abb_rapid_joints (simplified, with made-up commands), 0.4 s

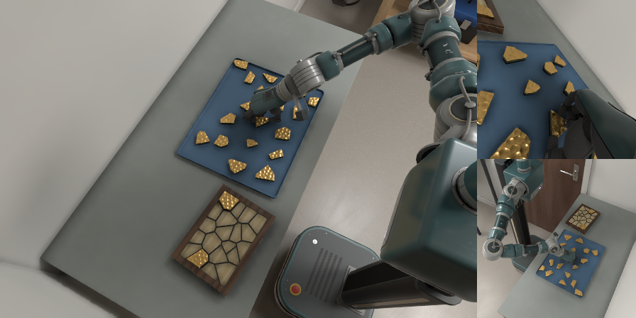R joints 65 72 -90 118 52 -40 33, 475 -206 865, 0 0 -100, 88 47 0, 21, tips 17 21 106, 17 71 108, 6 43 74, -10 40 66, -22 39 60. Torso joints 711. Base. Camera 299 309 1759, 19 -38 -91, -89 -45 0
MoveAbsJ [65.5,71.9,-90.1,118.1,52.0,-39.8,32.5], v10, fine, tool0;
g_MoveTo 20.9;
Set_thumb [16.7,21.2,106.2];
Set_index [17.0,71.2,107.6];
Set_middle [6.4,43.2,74.0];
Set_ring [-9.8,39.9,65.9];
Set_little [-21.6,39.3,59.6];
Set_torso [711.2];
Set_base [0.0,0.0,0.0];

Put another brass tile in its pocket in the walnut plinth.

MoveAbsJ [65.3,72.0,-90.0,118.1,51.6,-39.9,33.2], v10, fine, tool0;
g_MoveTo 5.5;
Set_thumb [16.7,24.5,105.3];
Set_index [17.8,65.8,106.5];
Set_middle [6.4,43.2,70.8];
Set_ring [-9.8,39.9,62.7];
Set_little [-21.4,39.3,56.5];
Set_base [-0.1,-0.1,0.0];
